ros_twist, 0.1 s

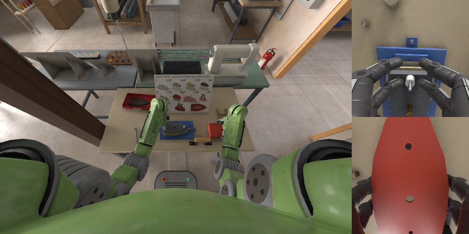R 435 -331 43, 1 0 -100, -100 -2 -1, 94, tips 19 -56 148, 18 54 147, -18 57 147, -18 -58 147. L 454 91 71, -1 2 -100, 100 2 -1, 23, tips 19 20 146, 18 -19 146, -18 -19 146, -18 19 146. Base. Head 0 60. Camera 100 -1 826, 50 0 -87, 0 -100 0

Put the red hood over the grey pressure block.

right_twist: {linear: {x: 0.000, y: -0.002, z: 0.008}, angular: {x: 0.00, y: 0.00, z: 0.00}}
right_gripper: {position: 0.079}
right_thumb: {thumb_x: 0.000, thumb_y: 0.000, thumb_z: 0.000}
right_index: {index_x: 0.000, index_y: 0.000, index_z: 0.000}
right_middle: {middle_x: 0.000, middle_y: 0.000, middle_z: 0.000}
right_ring: {ring_x: 0.000, ring_y: 0.000, ring_z: 0.000}
left_twist: {linear: {x: 0.000, y: 0.000, z: 0.000}, angular: {x: 0.00, y: 0.00, z: 0.00}}
left_gripper: {position: 0.023}
left_thumb: {thumb_x: 0.000, thumb_y: 0.000, thumb_z: 0.000}
left_index: {index_x: 0.000, index_y: 0.000, index_z: 0.000}
left_middle: {middle_x: 0.000, middle_y: 0.000, middle_z: 0.000}
left_ring: {ring_x: 0.000, ring_y: 0.000, ring_z: 0.000}
cmd_vel: {linear: {x: 0.000, y: 0.000}, angular: {z: 0.00}}
head: {pan: 0.00, tilt: 0.00}
